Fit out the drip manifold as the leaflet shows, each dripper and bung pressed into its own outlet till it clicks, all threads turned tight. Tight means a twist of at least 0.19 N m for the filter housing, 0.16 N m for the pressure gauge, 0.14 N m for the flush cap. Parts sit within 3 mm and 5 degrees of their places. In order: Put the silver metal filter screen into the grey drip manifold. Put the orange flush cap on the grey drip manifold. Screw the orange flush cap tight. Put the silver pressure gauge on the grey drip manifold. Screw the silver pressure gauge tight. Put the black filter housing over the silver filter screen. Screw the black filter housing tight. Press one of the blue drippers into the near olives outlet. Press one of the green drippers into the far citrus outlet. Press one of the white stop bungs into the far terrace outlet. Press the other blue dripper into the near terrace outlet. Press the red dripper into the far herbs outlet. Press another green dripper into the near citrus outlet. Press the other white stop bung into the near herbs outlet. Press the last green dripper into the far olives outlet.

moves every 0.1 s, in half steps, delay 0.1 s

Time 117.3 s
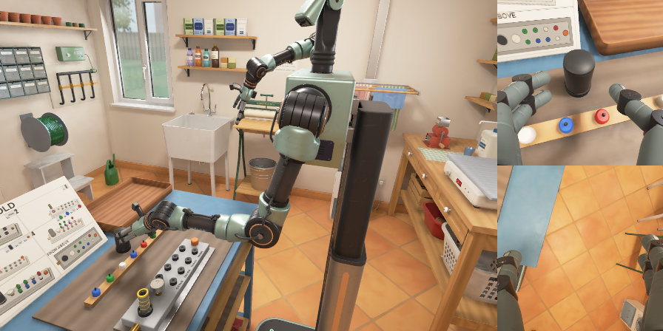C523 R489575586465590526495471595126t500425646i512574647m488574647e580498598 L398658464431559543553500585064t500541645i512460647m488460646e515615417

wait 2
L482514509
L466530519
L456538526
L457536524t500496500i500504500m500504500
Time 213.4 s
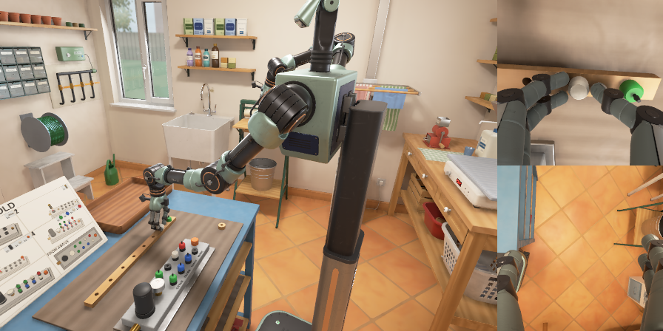C523 R516575607471590533515471594126t500425646i512574647m488574647e608498600 L414676501500600500527500596023t500520645i512481646m488480646e480598460

Lt500496500i500506500m500505500
Lt500495500i500506500m500505500
Lt500499500i500501499m500505500
Lt500498499i500503499m500502499
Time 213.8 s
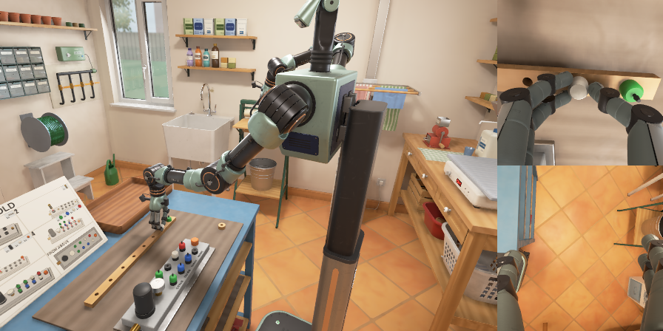C523 R516575607471590533515471594126t500425646i512574647m488574647e608498600 L413676501500600500527500596016t500517646i512484647m488484647e480598460

Lt500493497i500506497m500504498
Lt500489496i500509497m500506497
Lt500490496i500508497
Lm500507498
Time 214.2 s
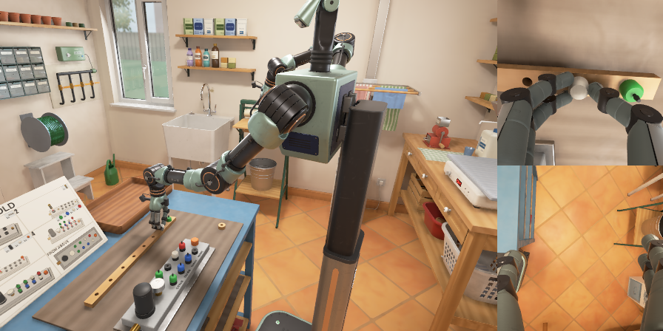C523 R516575607472590533515471594126t500425646i512574647m488574647e608498600 L414676501500600500527500596014t500516645i512485647m488485646e480598460

hold
Li500508497
Lt500491496
L501496496t500490496i500509497m500508497
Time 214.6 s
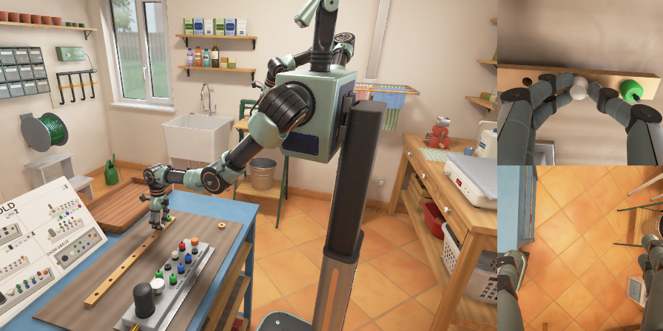C523 R516575607472590533515471594126t500425646i512574647m488574647e608498600 L414676501500600500527500596014t500516645i512485647m488484647e480598460

L505478494502500501500
L509462489503500503500
L521462478508500509500
L533474465511500514500
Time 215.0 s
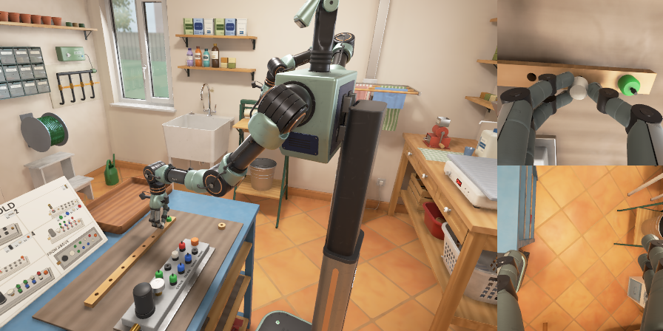C523 R516575607472590533515471594126t500425646i512574647m488574647e608498600 L414672501499600501527499596014t500516645i512486647m488485646e482601459

L543480457513500519500
L549480450516500521500
L553480445518500525500
L564476434518500522500
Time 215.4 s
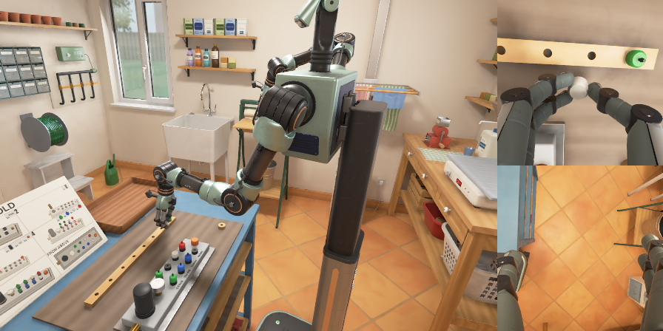C523 R516575607471590533515471594126t500425646i512574647m488574647e608498600 L422667493486598511527493596014t500516645i512486647m488485646e500612447

L577472421515500517500
L586470410502500504500
L586472410490500487500
L579478420480500474500
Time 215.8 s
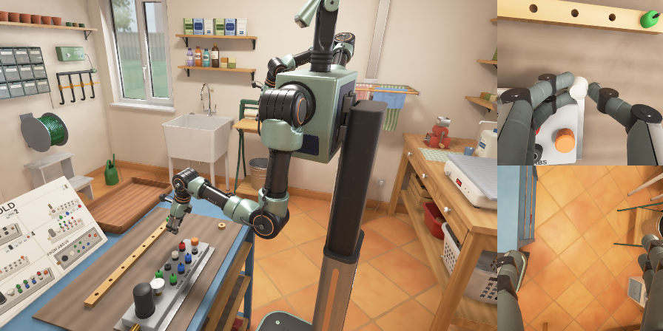C523 R516575607471590533515471594126t500425646i512574647m488574647e607498600 L437661477475595519528489595014t500516645i512486647m488485646e521617427

L569486428475500467500
L555492442478500469500
L541498453483500476500
L526500472490500487500
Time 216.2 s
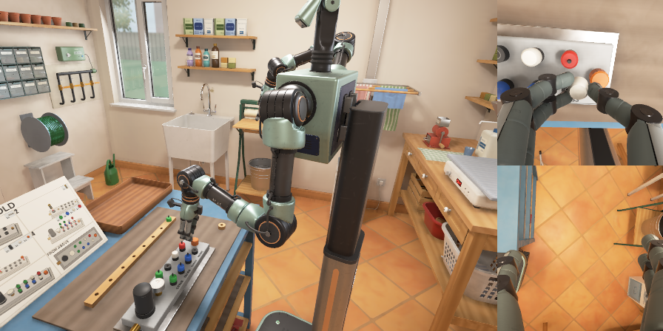C523 R516575607472590533515471594126t500425646i512574647m488574647e607498599 L453658462494600505527497596014t500516645i512486647m488485646e522616418

L513500485
hold
L501500498498500499500
hold
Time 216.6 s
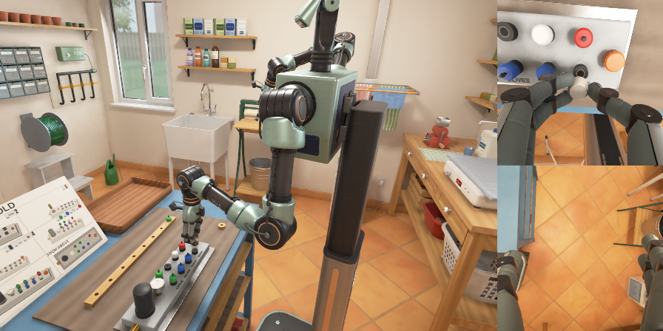C523 R516575607471590533515471594126t500425646i512574647m488574647e607498600 L456658458499600501527500596014t500516645i512486647m488485646e522616416

hold
hold
L500508500497500497500t500480490i500517493m500516493
L500518503497498495500t500467480i500528486m500527486
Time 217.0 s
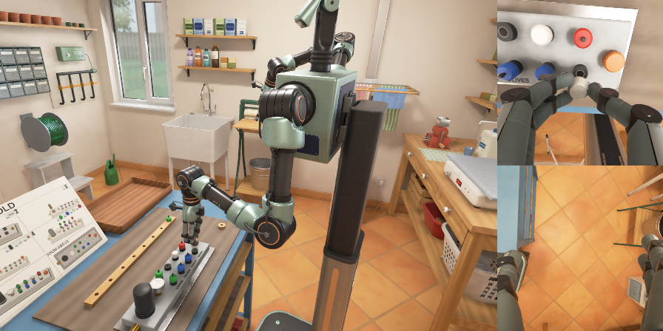C523 R516575607472590533515471594126t500425646i512574647m488574647e607498599 L456659458500600500527500596014t500516645i512486647m488485646e522616417

L500524503t500460472i500534481m500533481
L500524500498500499500m500533481
L501524498
L501522498i500534480
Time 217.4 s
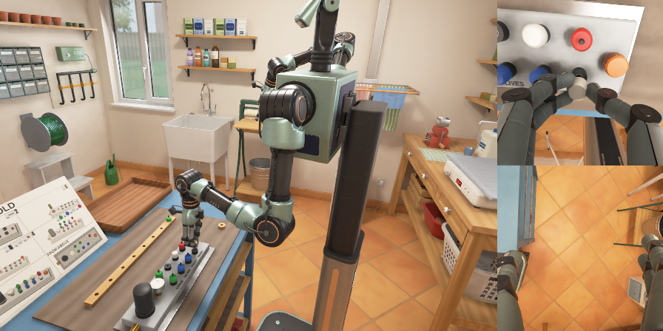C523 R516575607471590533515471594126t500425646i512574647m488574647e607498599 L456663459503600498526501596011t500514644i512486646m488485646e522617420

L504520498
L503520500
L503522500
L504526501
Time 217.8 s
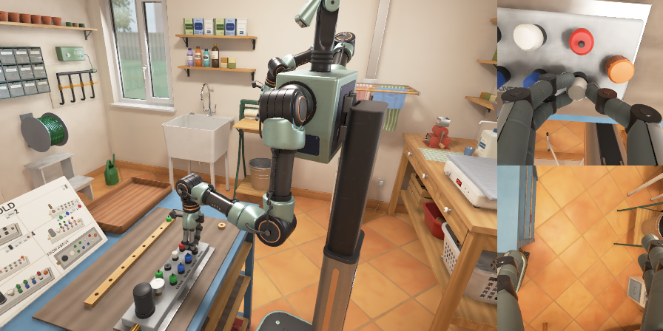C523 R516575607471590533515471594126t500425646i512574647m488574647e607498600 L456667459502600497527502596010t500513643i512486646m488485646e523617421

L506532499
L506532499
L504532498
L504528498t500464476i500532483m500531484
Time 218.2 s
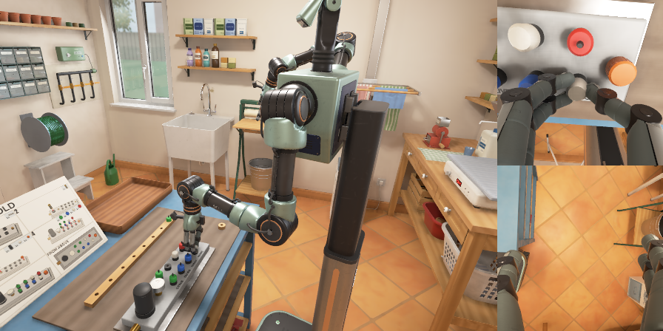C523 R517575607471590533515471594126t500425646i512574647m488574647e607498600 L456669459501600497526502596010t500513643i512486645m488485645e523617421

L503518497t500468480i500529486m500528487
L501508498t500470482i500528487m500526488
L501498498t500472484i500526488m500525489
L500490500t500473485i500525489m500524490
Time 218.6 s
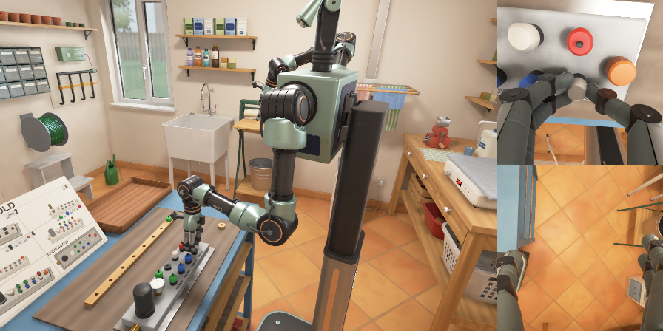C523 R516575607471590533515471594126t500425646i512574647m488574647e607498599 L456669459502600497526503596011t500513643i512486646m488485646e523617421

L500490500t500474486i500524490m500523490
Lt500475487i500523491m500521491
Lt500477488i500521491m500519491
L500492500t500479490i500519492m500517493
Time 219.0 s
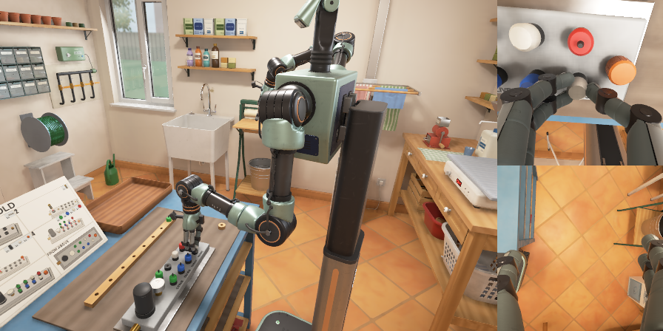C523 R516575607472590533515471594126t500425646i512574647m488574647e607498599 L456668459503600497526502596011t500514644i512486646m488485646e523617421

Lt500485493i500514495m500512495
L500494500t500495498i500505499m500504499
Lt500501500i500499500m500499500
Lt500502500i500498500m500498500
L500492500t500503499i500497499m500498499
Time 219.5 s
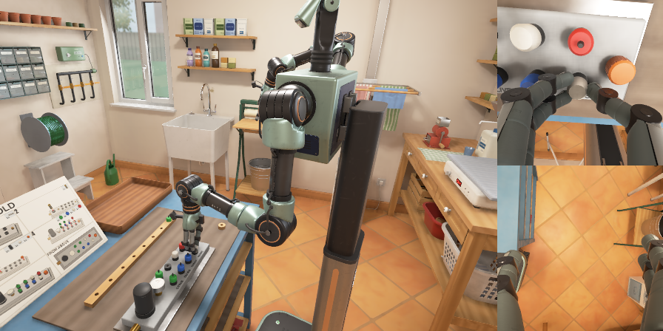C523 R516575607472590533515471594126t500425646i512574647m488574647e607498599 L456668459503600498526502596014t500516645i512485647m488483647e523617421

L497476497502502501500t500504499i500497499m500497499
L488458498505504504500t500506500i500493499m500496499
L468452508511510512500t500505501i500495500m500496500
L450458524516518521500
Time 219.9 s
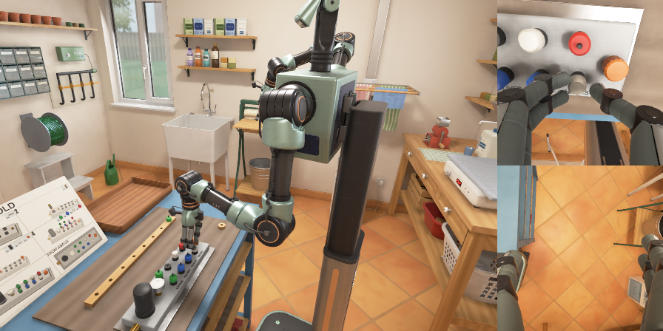C523 R516575607471590533515471594126t500425646i512574647m488574647e607498599 L454663460501600499528501596023t500520644i512481646m488480646e521616419

L432468548522528531500t500502501
L423480572525534536500
L428492588517540532500
L432500596507542526500
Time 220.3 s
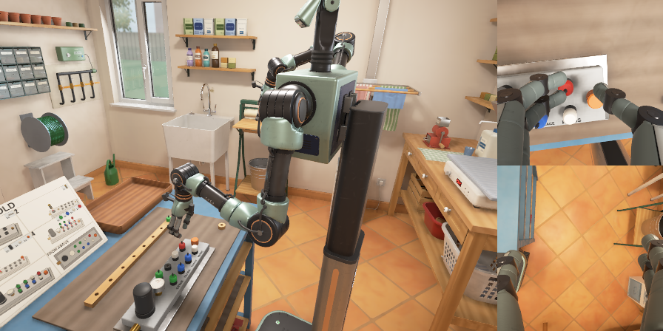C523 R516575607472590533515471594126t500425646i512574647m488574647e607498599 L441656470483597515546494589029t500523645i512478646m488477646e517616420

L436510600496542515500t500501500
L442516603485542503500
L450518596478538492500
L460518586476532485500
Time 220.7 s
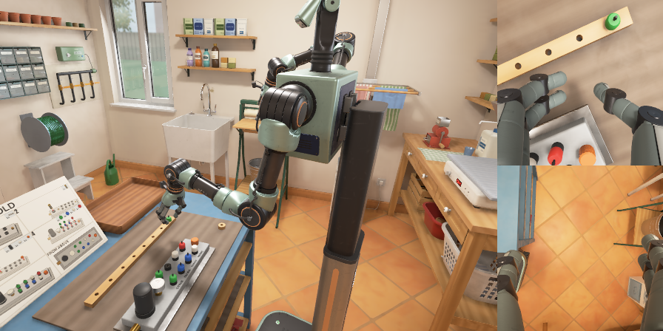C523 R516575607471590533515471594126t500425646i512574647m488574647e607498599 L427658491478596520571502570030t500524645i512478646m488477646e508615442

L471520574478526482500
L478520565481520482500
L485520553484516485500
L491518546489512488500
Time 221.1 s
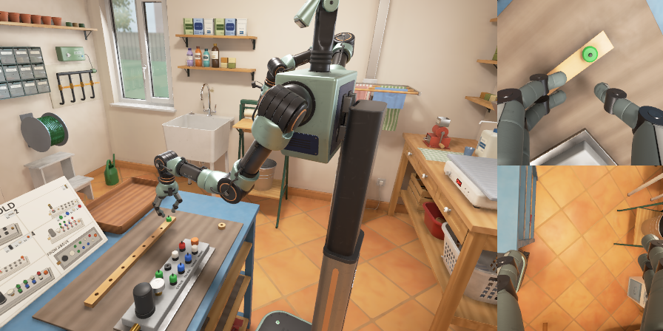C523 R516575608471590533515471594126t500425646i512574647m488574647e608498600 L420663508493600507584502554030t500524645i512478646m488477646e491604461

L495514535492508491500
L499506514
hold
L504500495
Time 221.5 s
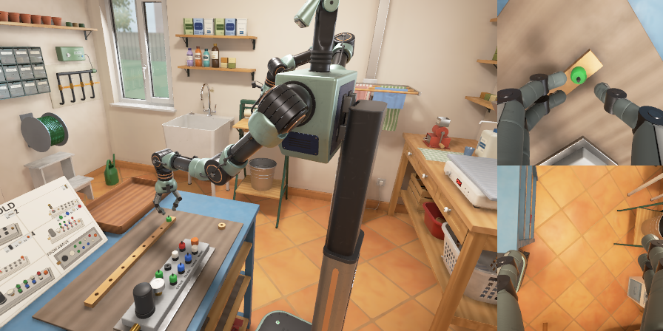C523 R516575608471590533515471594126t500425646i512574647m488574647e608498600 L418666516500600500587500548030t500524645i512478646m488477646e482594469

hold
L501504496
L501518496
L502530494
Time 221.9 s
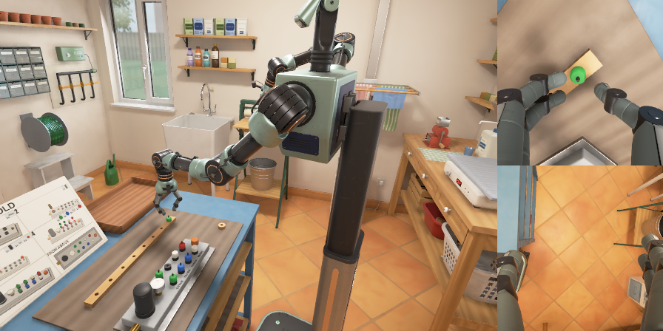C523 R516575607471590533515471594126t500425646i512574647m488574647e608498600 L418666516500600500587500549030t500524645i512478646m488477646e482595469

L502536494
L501534496
L503526497t500496499i500503499m500503499
L503516497t500499500i500501500m500501500
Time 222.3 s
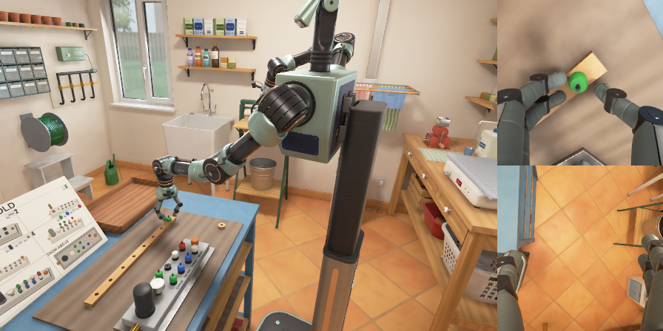C523 R516575607472590533515471594126t500425646i512574647m488574647e608498600 L418674515500600500587500549030t500524645i512478646m488477646e480593469

Lt500496499i500503499m500503499
Lt500500501i500500501m500500501
Lt500498500i500501500m500501500
Lt500500501i500500501m500500501
Lt500496500i500504500m500504500
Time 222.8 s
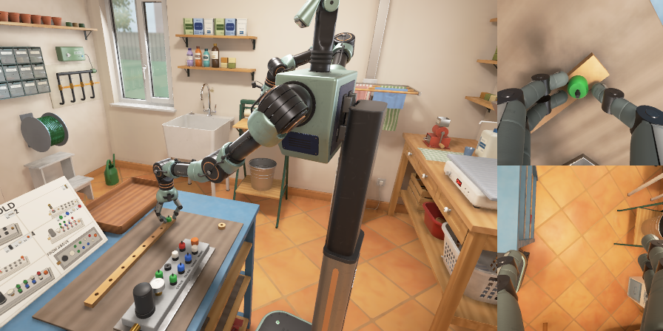C523 R516575607471590533515471594126t500425646i512574647m488574647e608498600 L418676515500600500587500549025t500521645i512479647m488479647e479593469

Lt500496500i500504500m500504500
Lt500495500i500505500m500505500
Lt500496500i500505500m500505500
Lt500501500i500501500m500505500
Lt500501500i500499500m500505500
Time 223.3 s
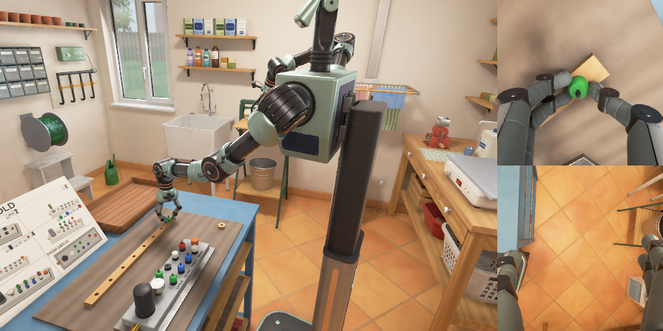C523 R516575607471590533515471594126t500425646i512574647m488574647e608498600 L418676515500600500587500549016t500517646i512483647m488484647e479593469

Lt500495498i500503499m500502499
Lt500490497i500507498m500503498
Lt500493498i500505499m500501499
Lt500494498i500505498m500503498
